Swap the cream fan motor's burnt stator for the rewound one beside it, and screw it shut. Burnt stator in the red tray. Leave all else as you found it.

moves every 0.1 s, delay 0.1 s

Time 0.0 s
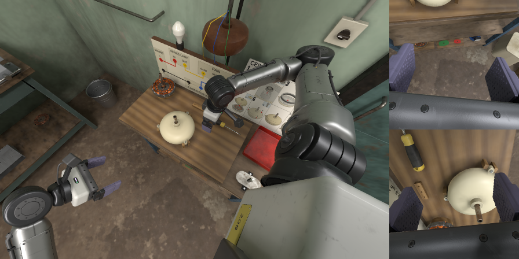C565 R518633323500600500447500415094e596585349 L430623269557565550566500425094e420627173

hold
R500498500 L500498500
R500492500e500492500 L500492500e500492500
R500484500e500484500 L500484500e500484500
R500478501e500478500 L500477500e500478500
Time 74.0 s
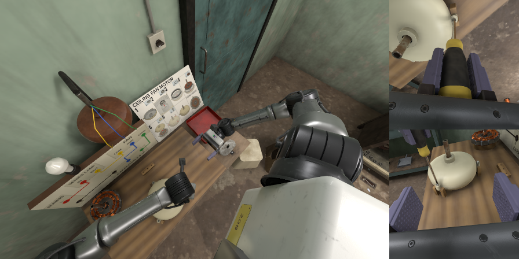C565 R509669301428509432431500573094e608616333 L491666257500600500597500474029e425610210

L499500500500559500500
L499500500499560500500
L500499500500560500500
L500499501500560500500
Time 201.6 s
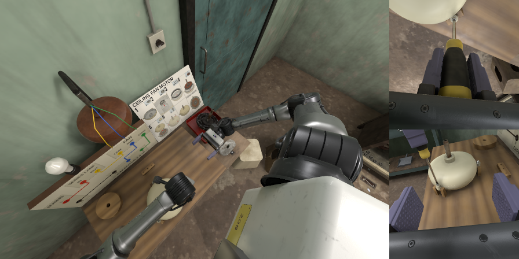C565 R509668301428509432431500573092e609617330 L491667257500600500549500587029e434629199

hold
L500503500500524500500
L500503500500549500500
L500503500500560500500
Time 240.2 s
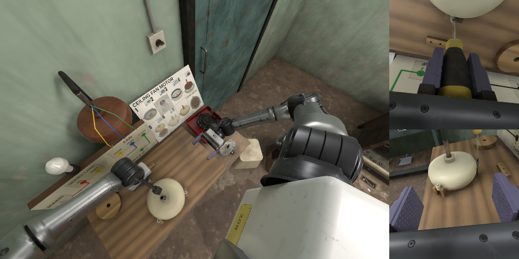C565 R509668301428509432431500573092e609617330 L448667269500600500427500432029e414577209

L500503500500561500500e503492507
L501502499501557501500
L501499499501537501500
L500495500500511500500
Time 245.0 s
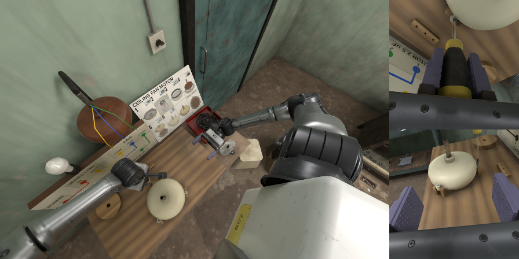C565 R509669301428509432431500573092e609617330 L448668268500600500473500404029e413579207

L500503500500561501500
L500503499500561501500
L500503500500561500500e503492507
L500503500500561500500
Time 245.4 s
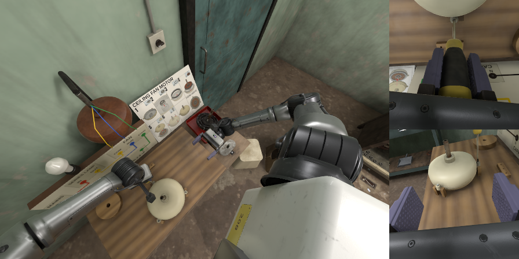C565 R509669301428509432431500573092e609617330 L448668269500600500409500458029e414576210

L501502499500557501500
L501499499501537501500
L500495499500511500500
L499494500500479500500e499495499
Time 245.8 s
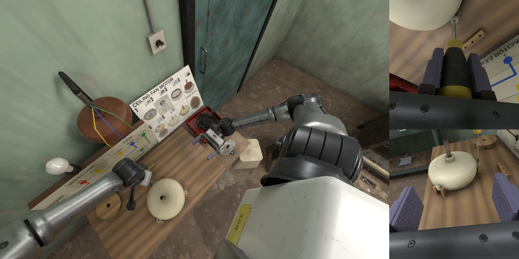C564 R508670301427509433432500574092e608619329 L447669269500600500403500523029e413574213

L499497500500455500500e499501498
L500500500500443500500
L499500500500440500500
L499500499500441500500
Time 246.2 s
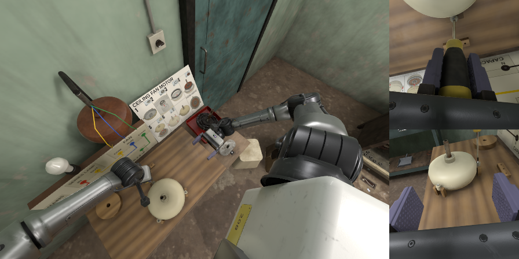C565 R509669301428509432431500573092e609617330 L448666269500600500409500458029e414573211

L499499499500441500500e498506495
L500500499500440500500
L500500500501440500500
L500500499501440500500
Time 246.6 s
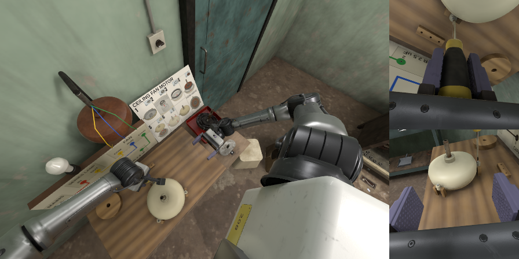C565 R509669301428509432431500573092e609617330 L448666268500600500473500404029e413576208

L500500499500440500500e499507496
L500500500500440500500
L501500500500440500500
L501500499500440500500
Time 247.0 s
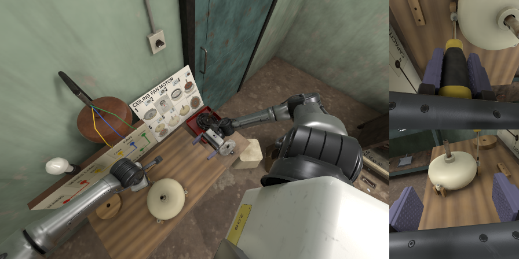C565 R509669301428509432431500573092e609617330 L448666268500600500556500417029e413580206

L501500499500440500500
L501500500500441500500e499509494
L501500500500440500500
L500500500500440500500
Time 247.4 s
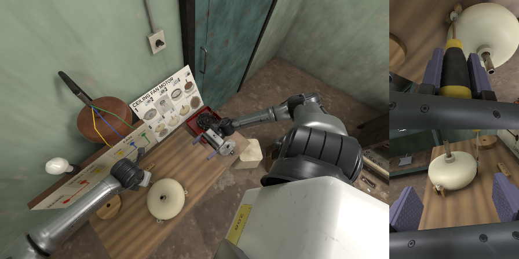C565 R509669301428509432431500573092e609617330 L448666268500600500599500489029e412585203

L500500500500440500500
L500500501500440500500
L501500501500440500500e501512494
L501500501500441500500
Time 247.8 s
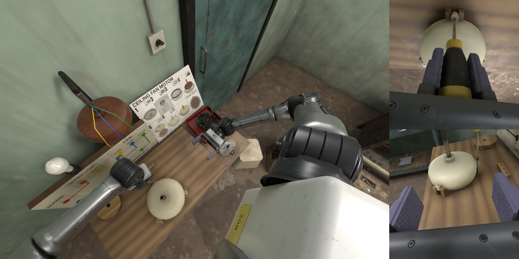C565 R509669301428509432431500573092e609617330 L448666268500600500572500569029e413591200

L500500501500444501500
L500504500500464501500
L500508500500486500500
L500506500
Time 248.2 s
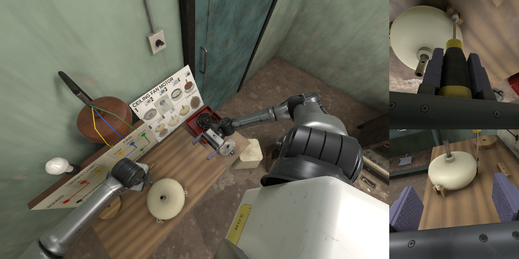C565 R509669301428509432431500573092e609617330 L448667268500600500516500599029e414596198

hold
hold
L500503499500525500500
L500503499500549500500e498487506
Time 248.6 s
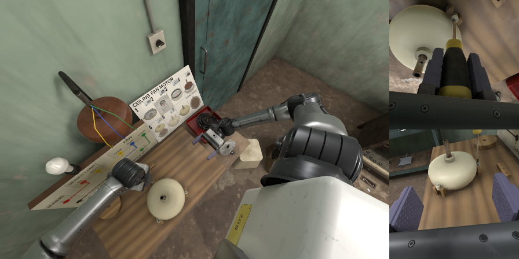C565 R509669301428509432431500573092e609617330 L448668268500600500518500598029e414597198

L500503499500560500500
L500503499500560501500
L500503499500561501500
L500503499500561500500e499484508
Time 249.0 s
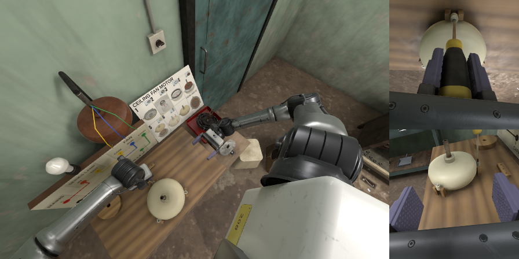C565 R509669301428509432431500573092e609618330 L448668268500600500586500552029e413591201

L499503499500561500500
L500503499500561501500
L500503499500561501500
L499503499500561500500
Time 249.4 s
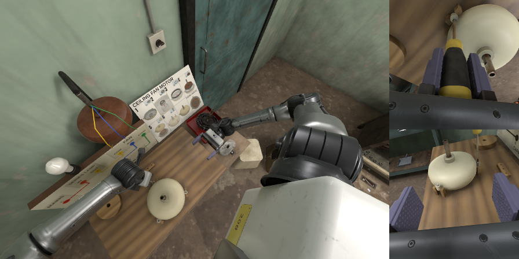C565 R509669301428509432431500573092e609617330 L448668268500600500595500468029e413585204

L499503500500561500500e501488507
L500503500500561501500
L500503500500561501500
L500503500500561501500
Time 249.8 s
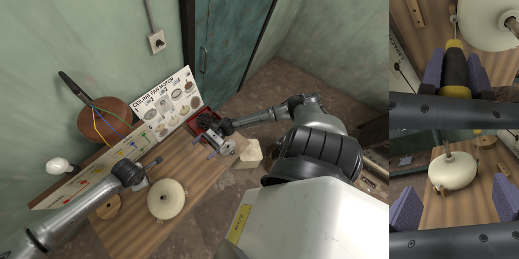C565 R509669301428509432431500573092e609617330 L448668268500600500537500407029e413581206

L500503500500561501500
L500503500500561501500e503491508
L499503500500561500500
L500503500500561500500
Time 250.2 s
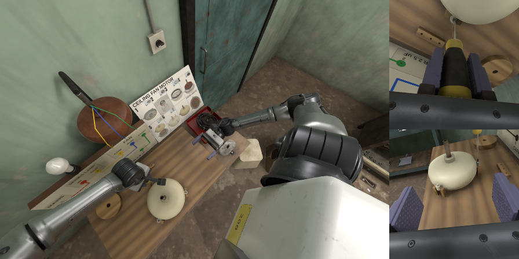C564 R508670301427509433432500574092e609619329 L446669269500600500461500408029e412579210

L500503500500561501500e503490508
L501503500500561501500
L501503500500561501500
L501502499501557501500
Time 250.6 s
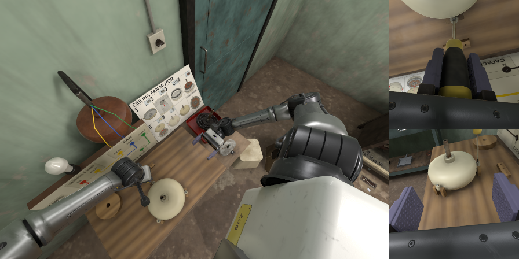C565 R509668301428509432431500573092e609617330 L448667269500600500402500479029e415573212

L500499499500537500500
L500495500500511500500
L499494500500479500500
L499497500500455500500e499500498
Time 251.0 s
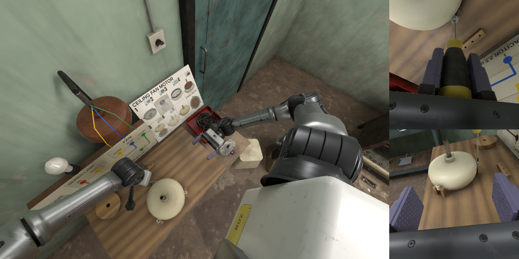C565 R509668301428509432431500573092e609617330 L448666269500600500401500516029e415571212

L499500500500443500500
L500500500500440500500
L500500500500441500500
L499500499500441500500
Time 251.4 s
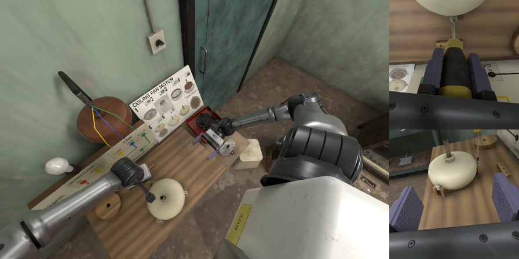C565 R509669301428509432431500573092e609617330 L448666268500600500420500439029e414573211

L499499499500440500500e498506495
L500500499500440500500
L500500500500440500500
L500500500501440500500e498509494
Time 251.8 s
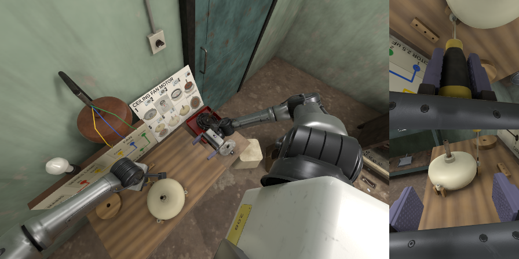C565 R509669301428509432431500573092e609617330 L448666268500600500494500400029e414576209

L500500499501440500500
L501500499500440500500
L501500499500440500500e499508495
L501500500500441500500
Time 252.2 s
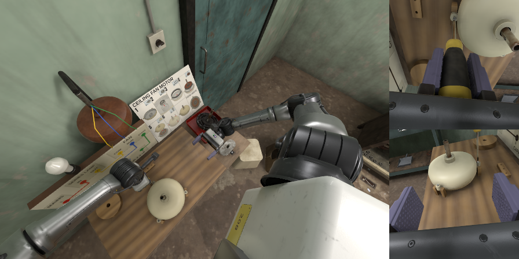C565 R509669301428509432431500573092e609617330 L448666268500600500573500432029e413580206

L500500500500441500500
L500500500500440500500
L501500500500440500500e500511495
L501500501500440500500
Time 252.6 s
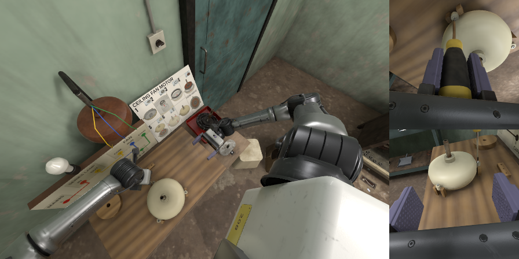C565 R509669301428509432431500573092e609617330 L448666268500600500599500512029e412585203

L501500501500440500500
L500500500500440500500e500512493
L500500500500441500500
L500500501500445500500
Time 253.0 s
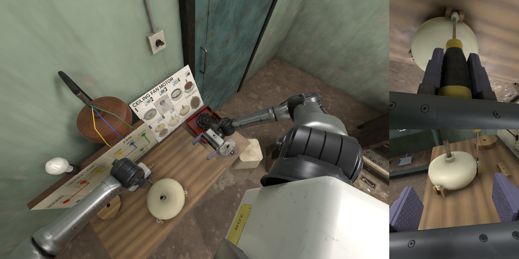C565 R509669301428509432431500573092e609617330 L448666268500600500555500583029e413590201

L501504501500464500500
L500508500
L500506500
L500503500500500500500
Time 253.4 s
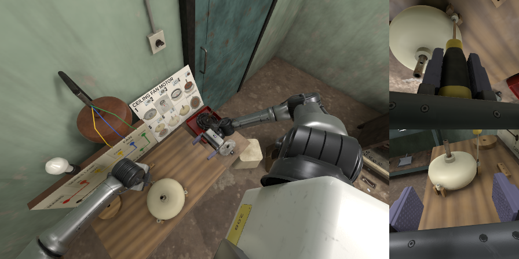C565 R509669301428509432431500573092e609617330 L448668268500600500516500599029e413594199

hold
hold
L500503499500523500500e499493503
L500503499500546500500
L500503499500556500500
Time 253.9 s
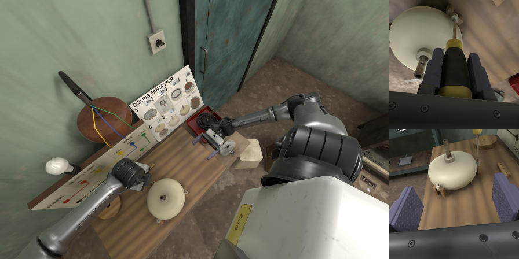C565 R509669301428509432431500573092e609617330 L448668268500600500527500596029e413593200

L500503498500558501500e499486507
L500503498501558501500
L500503499500558500500
L500503499500558500500
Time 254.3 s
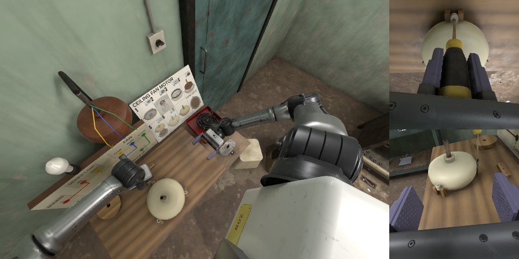C565 R509669301428509432431500573092e609617330 L448668268500600500583500555029e413588202

L500503499500558501500e501488508
L500503499500558501500
L499503500500558500500
L499503500500558500500
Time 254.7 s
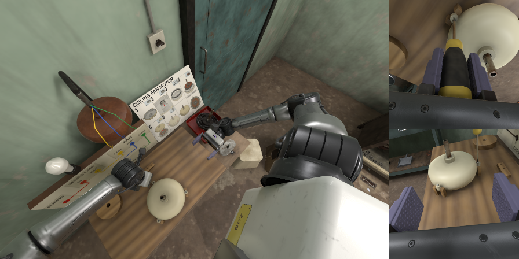C565 R509669301428509432431500573092e609617330 L448668268500600500594500467029e413583205

L499503499500558501500e502489508
L500503499500558501500
L499503500500558501500
L499503500500558501500
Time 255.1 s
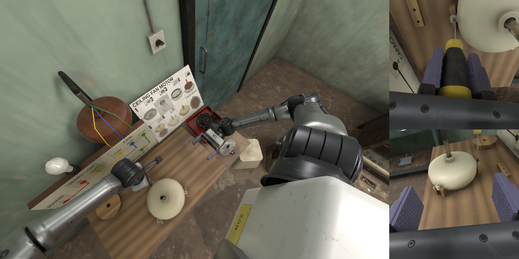C565 R509669301428509432431500573092e609617330 L448668268500600500539500408029e413578208

L499503500500558501500
L500503500500558501500e503492507
L500503500500554501500
L500503500500535501500
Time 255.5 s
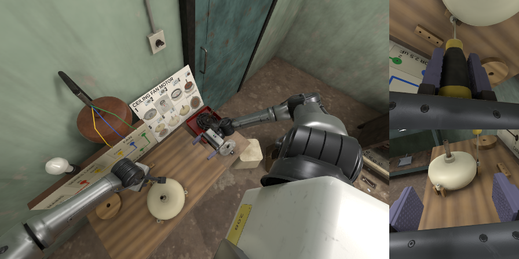C565 R509669301428509432431500573092e609617330 L448668268500600500459500409029e414575210

L499503500500515500500
hold
hold
L500503499500521501500
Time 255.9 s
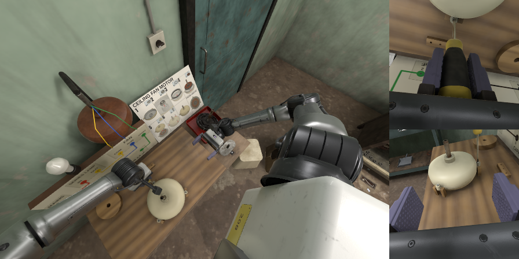C564 R508671301427509433432500574092e608619328 L446670269501600500433500426029e412576212

L500503500500540501500
L500503500500549501500e503492507
L500503500500547501500
L501503499501532501500
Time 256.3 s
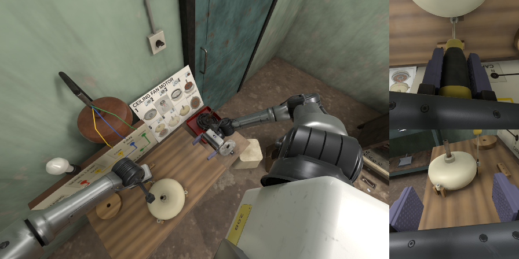C564 R508671301427509433432500574092e609619329 L446670269501600500408500460029e413574213

L500503499501516501500
hold
hold
L500503499500515501500
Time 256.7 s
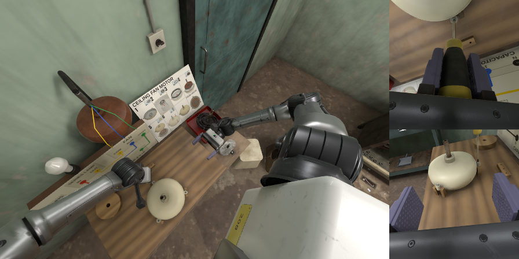C565 R509668301428509432431500573092e609617330 L448667269500600500401500484029e415571213

L500503499500527501500
L500503499500533501500
L500503499500532500500
L500503499500523501500
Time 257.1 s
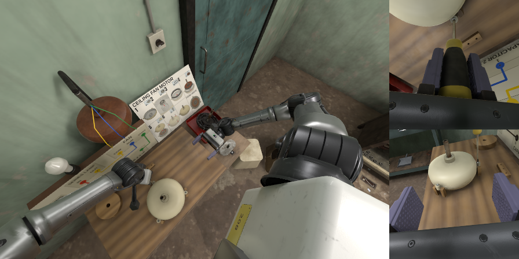C565 R509668301428509432431500573092e609617330 L448667269500600500400500506029e416570213

hold
hold
hold
R500500499 L499502500500499500500
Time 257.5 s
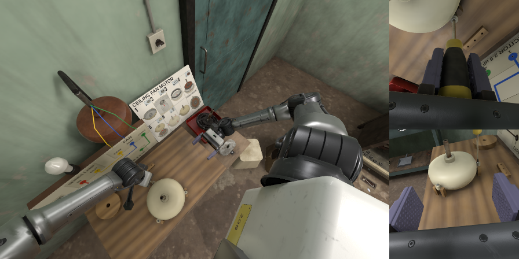C565 R509668301428509432431500573092e609617330 L448667269500600500404500528029e416570214

R499499499 L499500500500494500500
R498498498 L500495499
R498498498500500500495 L500489499500498501500
R497498497 L500483500
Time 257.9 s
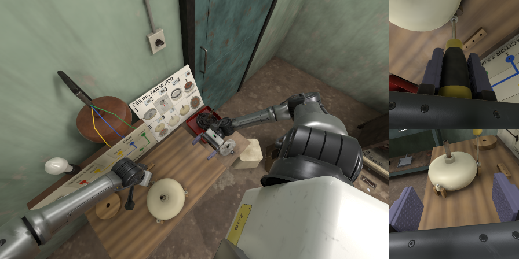C565 R508668301428509432431500573092e609617331 L448667268500600501403500523029e415570213

R497498497501500499490 L500480500499496500500e499483498
R497497497 L500478499500479500500e499483497
R496497497501499500495 L502478497500460500500e498485495
R496497495 L505477494500450499500e497485492
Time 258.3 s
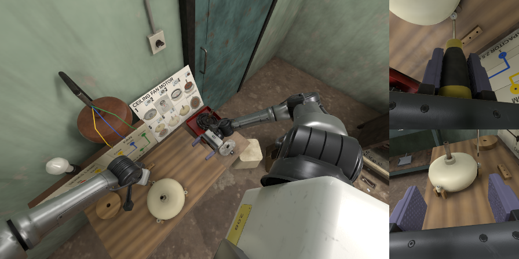C564 R506669300427510433432500574082e608619329 L447661269499600500401499512029e413566213

R495496495500500499494 L507472492500448499500
R495496495 L510470489500448499500
R495495495501499499493 L514468488501448498500
R494495494 L516472489503448494500
